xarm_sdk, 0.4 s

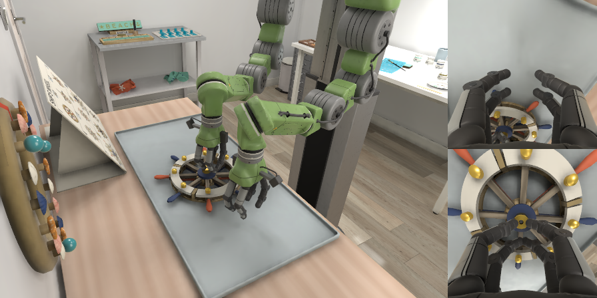R 503 95 62, 0 0 -100, -90 -44 0, 11, tips 19 -14 145, 18 13 145, -18 5 146, -18 -5 146. L 512 301 72, 0 0 -100, 97 26 0, 40, tips 19 28 147, 18 -28 147, -18 -28 146, -18 28 146. Base. Camera 877 795 630, -43 -72 -54, -87 50 3
right.set_servo_cartesian([503.0, 95.3, 61.8, -179.9, -0.1, -63.9])
right.set_gripper_position(76)
right.move_thumb(18.5, -13.9, 145.2)
right.move_index(18.4, 13.4, 145.5)
right.move_middle(-18.4, 5.2, 145.6)
right.move_ring(-18.4, -5.0, 145.7)
left.set_servo_cartesian([511.6, 300.9, 72.1, 179.8, 0.2, 104.8])
left.set_gripper_position(268)
left.move_thumb(18.6, 27.9, 146.7)
left.move_index(18.4, -27.8, 146.7)
left.move_middle(-18.4, -28.2, 146.4)
left.move_ring(-18.4, 27.9, 146.5)
base.move(0.0, 0.0, 0.0)

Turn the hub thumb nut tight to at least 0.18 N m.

right.set_servo_cartesian([519.4, 94.4, 60.9, -180.0, -0.1, -118.6])
right.set_gripper_position(0)
right.move_thumb(18.7, 3.1, 137.3)
right.move_index(18.4, -12.8, 131.5)
right.move_middle(-18.4, -21.9, 129.5)
right.move_ring(-18.4, 22.1, 128.7)
left.set_servo_cartesian([511.7, 300.6, 72.0, 179.9, 0.1, 104.8])
left.set_gripper_position(271)
left.move_thumb(18.0, 27.8, 146.7)
left.move_middle(-18.4, -28.3, 146.7)
left.move_ring(-18.4, 27.8, 147.2)
base.move(0.0, 0.1, 0.0)
